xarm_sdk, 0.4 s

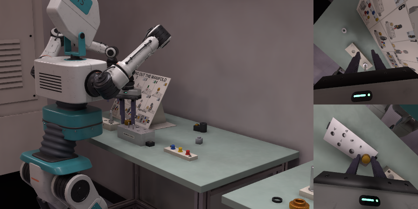R 321 -72 897, 0 0 -100, -36 93 0, 43. L 440 175 956, 0 0 -100, 79 -61 0, 44. Base. Camera -1121 -1632 1462, 71 67 -22, 69 -73 0
right.set_servo_cartesian([320.7, -71.5, 897.4, -179.8, -0.3, -158.8])
right.set_gripper_position(286)
left.set_servo_cartesian([439.8, 175.4, 956.3, -179.9, 0.0, 52.4])
left.set_gripper_position(292)
base.move(0.0, 0.0, 0.0)

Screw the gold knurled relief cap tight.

right.set_servo_cartesian([320.7, -71.7, 897.3, -180.1, -0.2, -104.5])
base.move(-0.1, 0.1, 0.0)
